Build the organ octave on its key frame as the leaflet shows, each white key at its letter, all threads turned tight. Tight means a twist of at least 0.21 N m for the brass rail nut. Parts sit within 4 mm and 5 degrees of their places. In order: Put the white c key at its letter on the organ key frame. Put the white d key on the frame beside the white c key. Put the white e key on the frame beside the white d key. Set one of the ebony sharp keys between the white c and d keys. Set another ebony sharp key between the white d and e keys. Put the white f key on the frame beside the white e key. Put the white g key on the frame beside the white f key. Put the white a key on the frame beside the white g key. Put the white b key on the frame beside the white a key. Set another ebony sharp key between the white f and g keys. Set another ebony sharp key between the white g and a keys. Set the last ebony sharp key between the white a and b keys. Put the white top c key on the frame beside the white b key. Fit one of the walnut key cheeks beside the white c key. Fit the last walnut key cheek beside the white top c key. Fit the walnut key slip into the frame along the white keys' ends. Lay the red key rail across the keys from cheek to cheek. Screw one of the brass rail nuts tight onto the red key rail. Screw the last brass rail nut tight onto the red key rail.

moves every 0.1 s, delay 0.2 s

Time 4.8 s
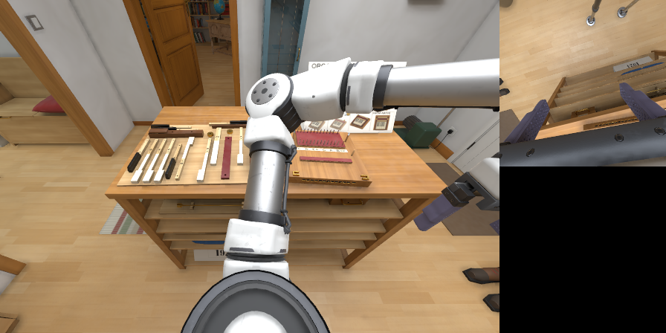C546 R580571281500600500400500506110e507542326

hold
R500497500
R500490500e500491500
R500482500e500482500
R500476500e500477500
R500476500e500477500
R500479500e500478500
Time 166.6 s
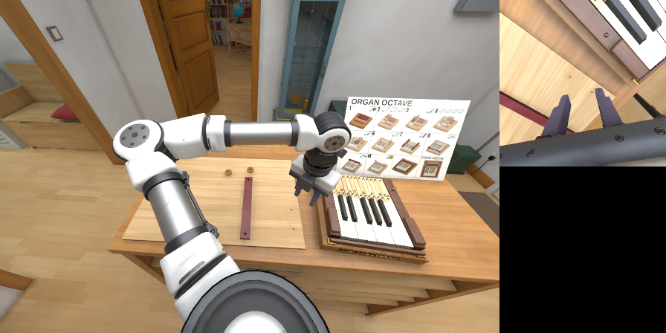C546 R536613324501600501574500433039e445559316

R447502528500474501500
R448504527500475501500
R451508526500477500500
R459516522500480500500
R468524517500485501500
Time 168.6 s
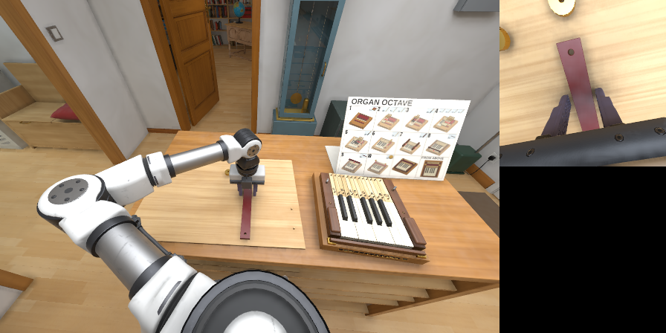C546 R493638346500600501600500497038e420573292

R500499500
R500490500e499499499
R500479500
R501470500
R502467500500501500500
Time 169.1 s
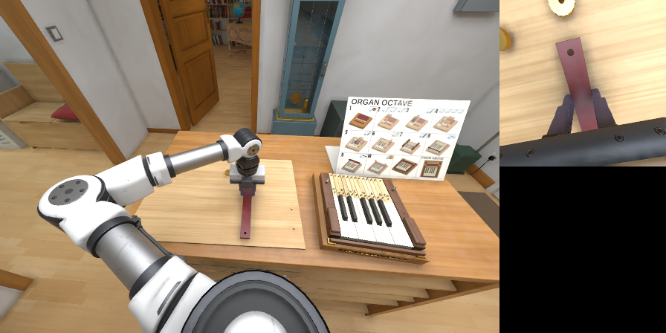C546 R493636346500600501600500497029e420573292

R510465500500505500500
R520466501500509500500
R535474501499516501500
R547484502499521500500
R556493502500525500500
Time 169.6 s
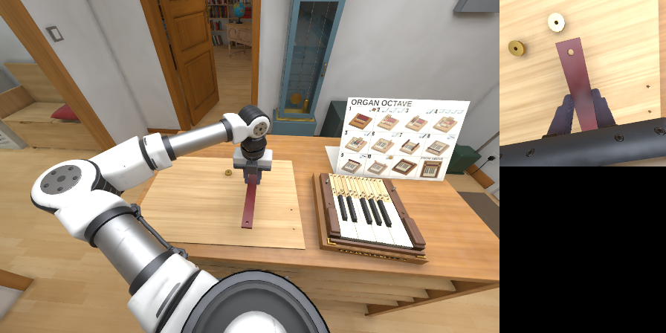C546 R499619346500600501599500488029e423565294

R559498503500526500500
R560500502500527500500
R560500502500527500500e545505536
R560500502501527499500
R561500503500527499500
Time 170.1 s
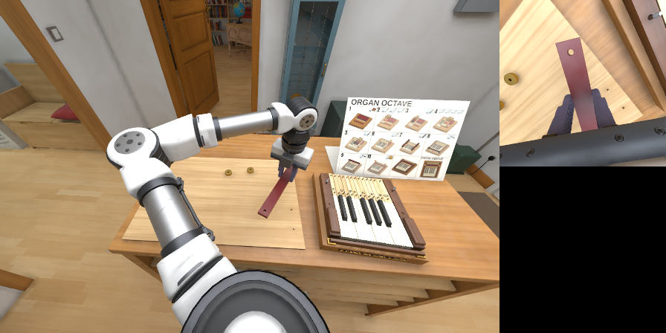C546 R529616347500600500584501445029e442562314

R561500503500527500500
R560500502500527500500
R560500502501527500500
R560500502501527500500
R560500502500527500500
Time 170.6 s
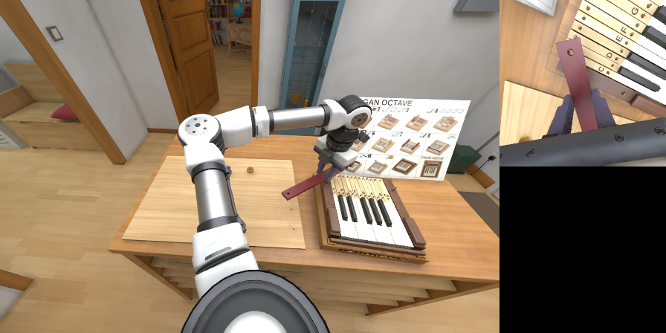C546 R560615349500600500548500412029e469564329

R559501502500527499500
R557502503500526499500
R552502503501523499500
R538503502501517500500
R523504501501511500500
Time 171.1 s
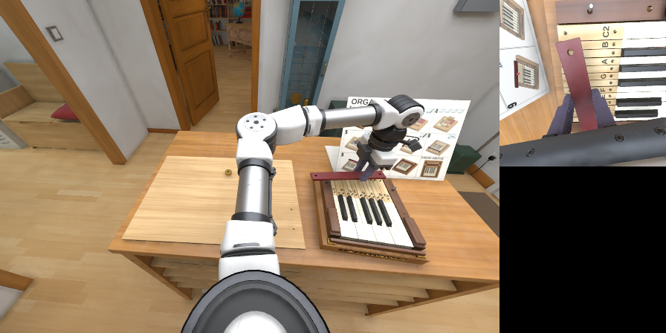C546 R591616350500600500501500400029e499565334

R512504501500506500500
R506503501
R503501501500501499500
hold
hold
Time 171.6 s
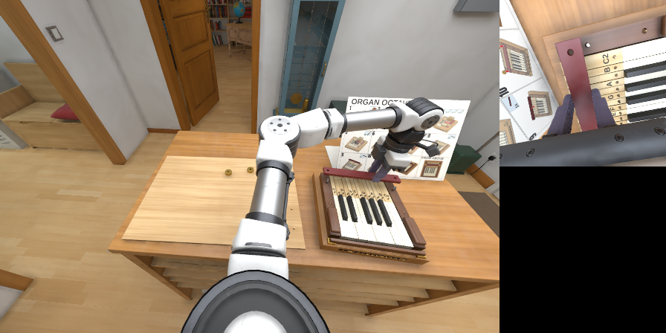C546 R601618350500600501486501401029e512566333

hold
R499501494
R498501488500499501500
R498502485
R499502487
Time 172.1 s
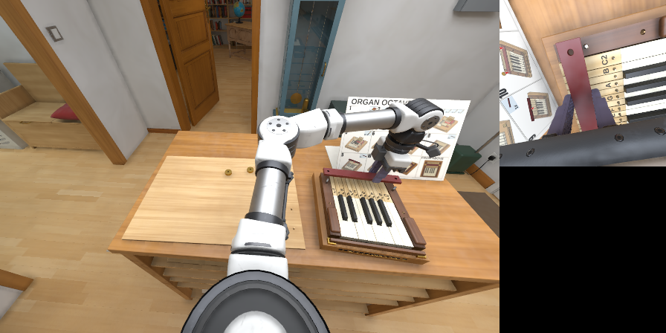C546 R601618349501600501486501401029e511567333

R500503491
R500503497
R500505499
R500506500
R500507500
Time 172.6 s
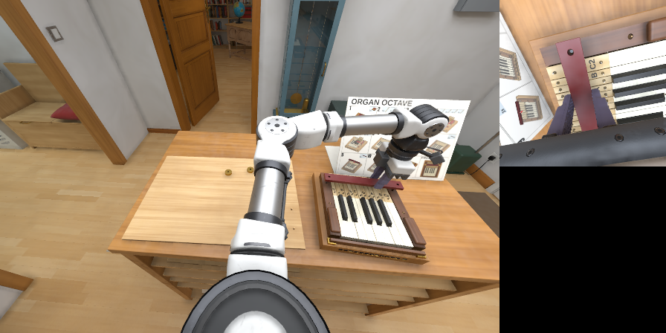C546 R600619344500600501487501401029e511567333

R500508500500499500500
R500507499
R500505499
R500503500500501500500
R500502501500502500500
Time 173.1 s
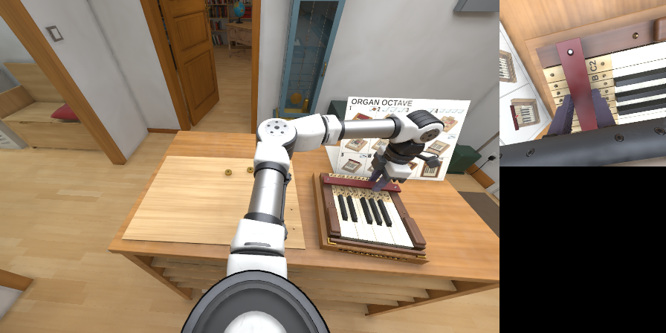C546 R600623344500600501487501401029e510568333

R500502502
R500501501
R500502500
R500504500500500500500
R500504500500499500500
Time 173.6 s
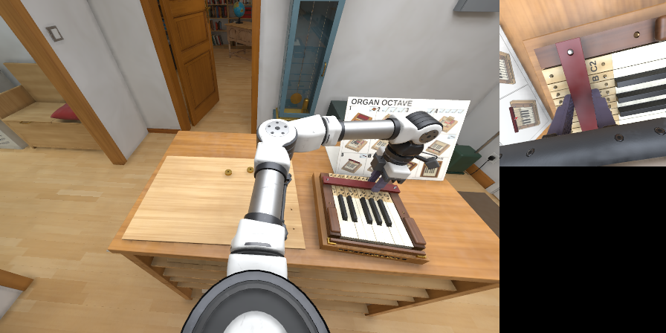C546 R600623344499600501486501401029e511569333

R500503500
hold
hold
R500501500500500501510
R500501500500500501507
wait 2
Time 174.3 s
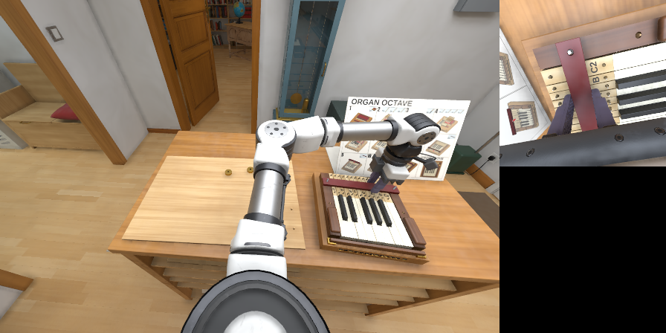C546 R600625344500600500487501401029e510570333

hold
hold
R500494500
R500484500
R495477501500496500500e496493500
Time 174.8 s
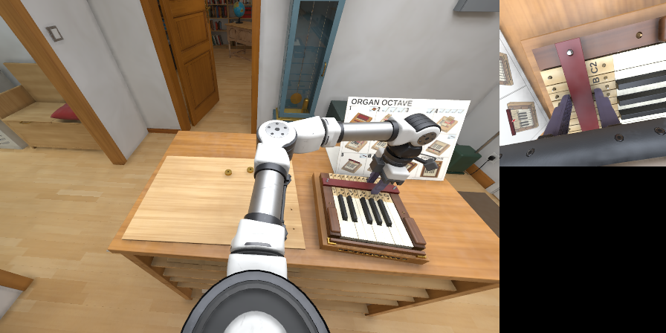C546 R600625344500600501487501401036e511570333

R485475503500490500500e487492501
R470481507500481500500e472491502
R456489511500472499500e455490501
R446496513500465499500e447494500
R441499514500462500500
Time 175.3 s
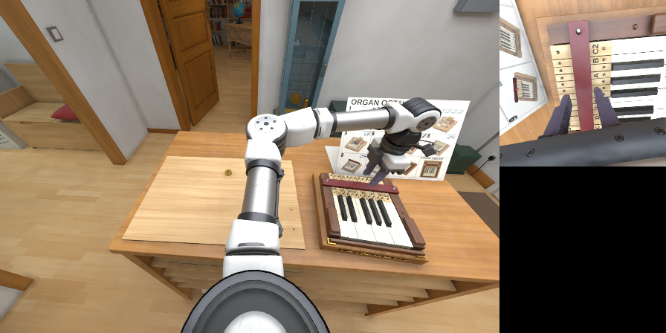C546 R592615346500600501506501400036e505566333

R440500514500461500500
R440500513499461500500
R440500513499461500500
R441500514500461500500
R441500514500461500500
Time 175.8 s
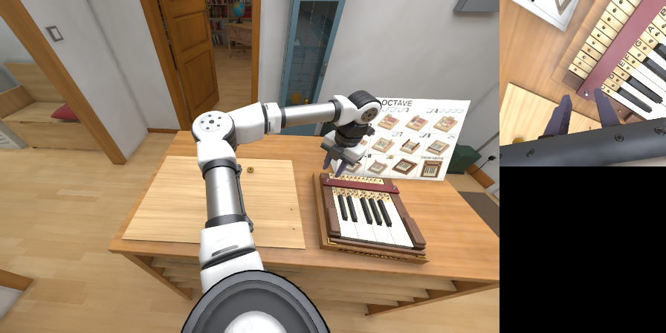C546 R561614353501600501568500427036e476563331

R441500514499461500500
R440500514499461501500
R440500514500461501500e460498475
R441501514500462500500
R443503513500463500500
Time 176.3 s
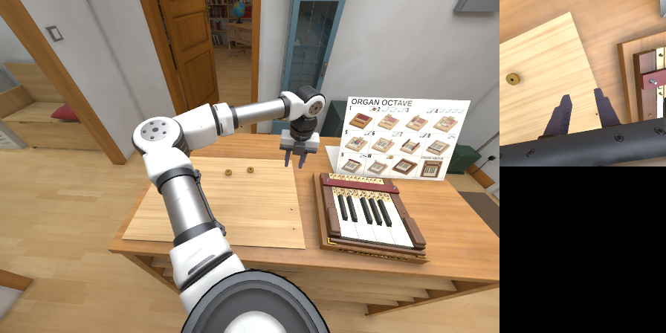C546 R530614360500600501599500489036e451560320

R448510512500467501500
R458520510500472501500
R471524507500481500500
R485522504500490500500
R494516502
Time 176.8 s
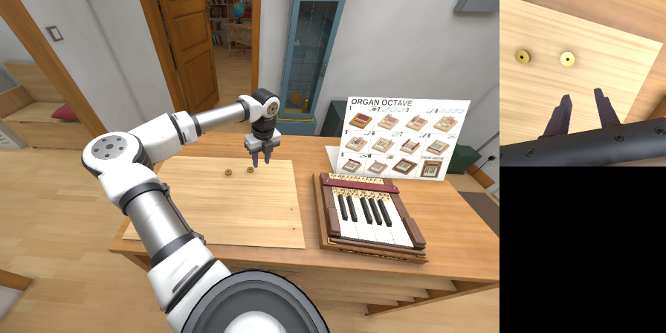C546 R504620366500600501589500546036e435561308

R499510500500499500500
R500505500
hold
hold
R500500500
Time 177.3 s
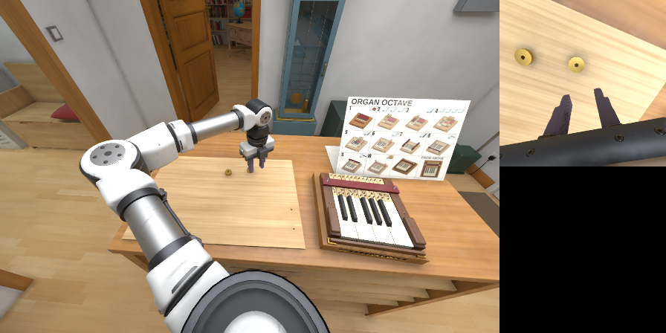C546 R501626367500600501586499552036e433564307

hold
R497503504
R492509512
R488515519
R487519522
R490521517
R495522509
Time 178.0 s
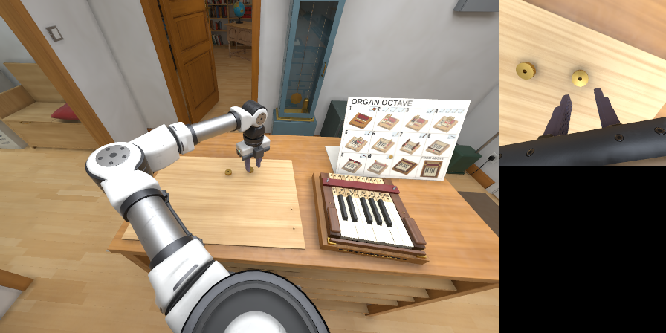C546 R498630372500600501586499551036e433566308

R498517502501500500464
hold
R500501500
hold
hold
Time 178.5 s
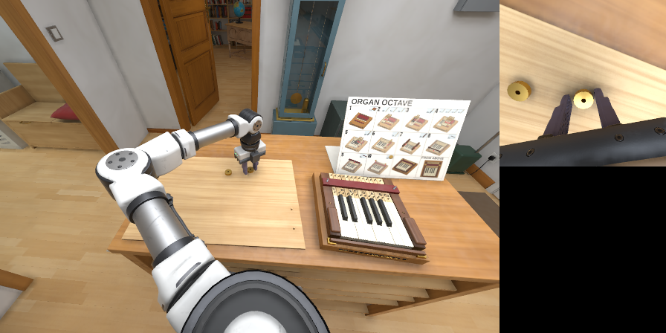C546 R495638376500600501586499551036e434571309

hold
R500494500
R500485500
R500474500
R500468500
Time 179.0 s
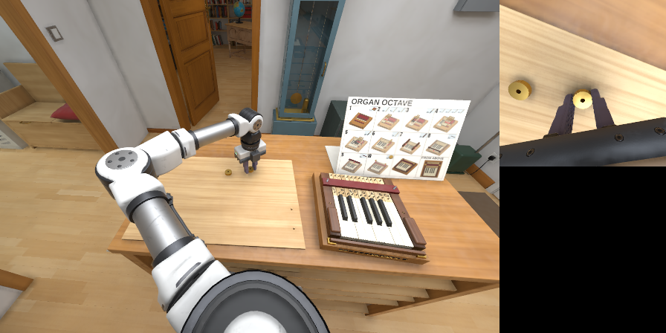C546 R496636376500600501586499551027e434571309

R505465498499498500500
R512464495499495500500e507484503
R525469491500492501500e511485506
R538478486500488500500
R549488482500484500500
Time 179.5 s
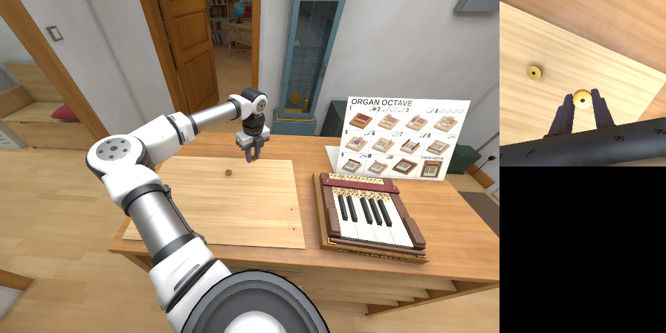C546 R499619375500600501583499555027e435563309

R554495481500482500500
R557500479500481500500
R557501479500481499500
R557500479500481499500
R556499479499481499500
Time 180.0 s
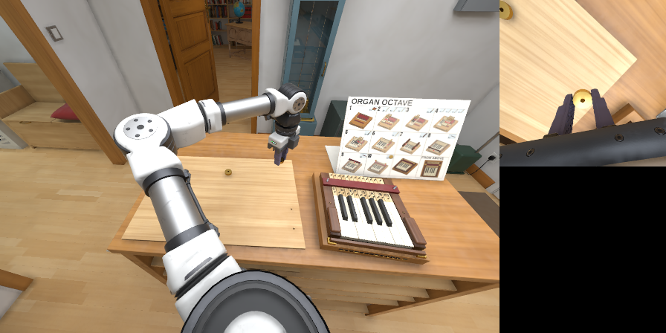C546 R526615365500600501563499578027e447556316

R556500479499481500500
R556500480500481500500e542496517
R555501480500482500500
R552502481500483499500
R542503484500486499500
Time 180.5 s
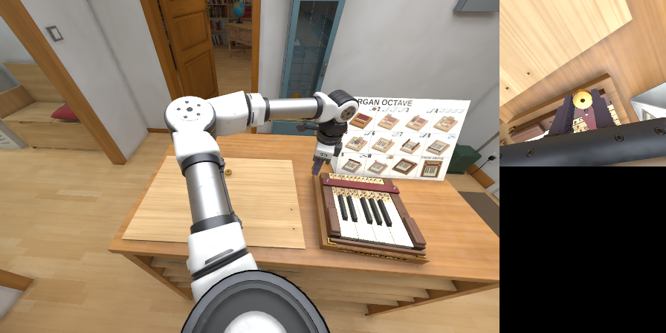C546 R555615354500600501533499594027e467552325

R529504490500490499500
R516505495500494500500
R508503497
R504501498500499500500
R502500499
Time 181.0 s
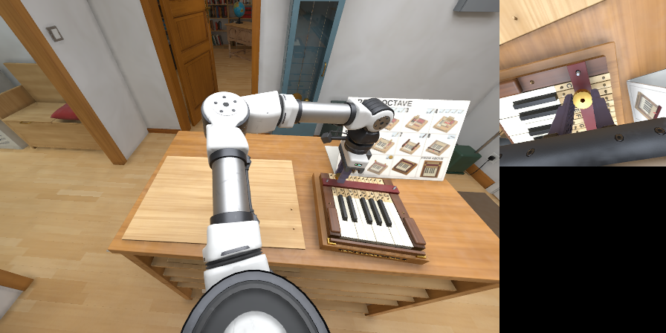C546 R572617348500600501515499599027e483552329

hold
hold
R490501502500498500500
R481502504500496500500
R478503505500496500500
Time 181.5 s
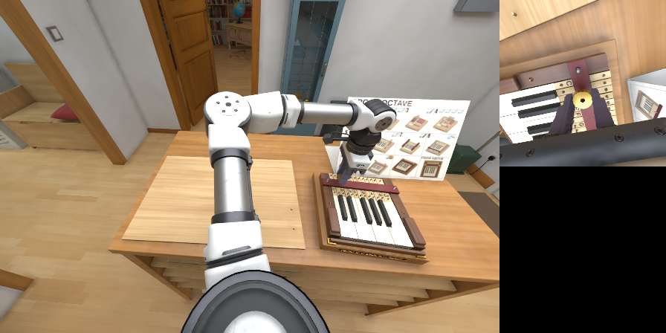C546 R572618348500600500514500599027e484552329

R481504504500496500500
R488505502
R495507500
R499508500
R500507500
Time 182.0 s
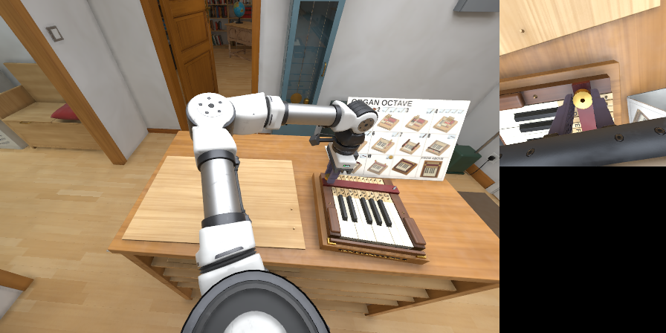C546 R564619350500600501508499600027e476552328

R500504500
hold
hold
R500502500500523500500
R500502500500546500500
R500502500500558500500
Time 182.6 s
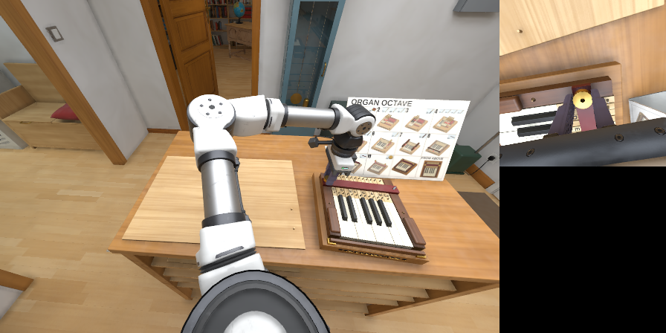C546 R563622350500600501508499600027e476553328

R500502500500559500500e496515503
R501502500500559500500
R501501500500559500500
R501501500500559500500
R500501500500559500500
